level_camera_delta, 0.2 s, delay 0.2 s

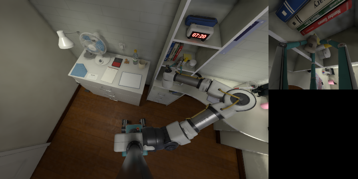R 413 684 535, 57 26 78, 78 -48 -41, 56, tips 0 -34 199, 30 17 200, -30 17 199. Base. Camera 1015, 0 93 38, 100 0 0

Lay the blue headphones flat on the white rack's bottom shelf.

R497499498t500500500i500501500m500500500
